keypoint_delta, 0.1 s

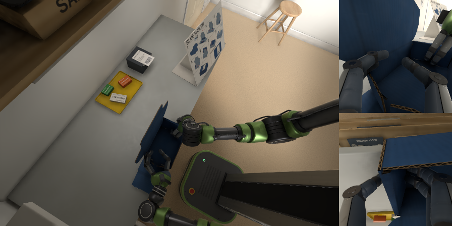R 109 792 244, -27 96 12, -42 -1 -91, 29, tips 0 -21 144, 12 27 146, -12 23 146. L 5 742 103, -22 3 97, 97 12 22, 33, tips 0 20 144, 12 -21 146, -12 -39 146. Base. Camera 1617, 8 92 38, 100 -9 0

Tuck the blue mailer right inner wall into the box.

R500500504494500484508500515t500504500i500496500m500494499 L501508500495496499506500502t500496498i500504499m500502500
